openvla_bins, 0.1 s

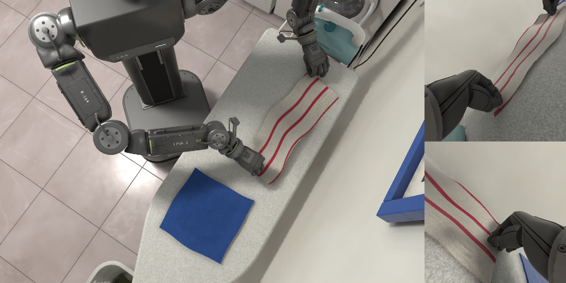R 149 77 1128, 30 40 86, 81 37 -45, 0, tips 11 41 104, 18 39 105, 3 39 106, -11 38 103, -23 40 92. L 344 -235 1213, 17 54 83, -44 -71 55, 0, tips 15 -36 103, 17 -44 102, 4 -38 98, -11 -64 102, -24 -66 92. Camera 2003, -1 -26 -96

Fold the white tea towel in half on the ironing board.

128 128 128 128 128 128 0 128 128 128 128 128 128 128 128 128 128 128 128 128 128 128 128 128 128 128 128 128 0 128 128 128 128 128 128 128 128 128 128 128 128 128 128 128
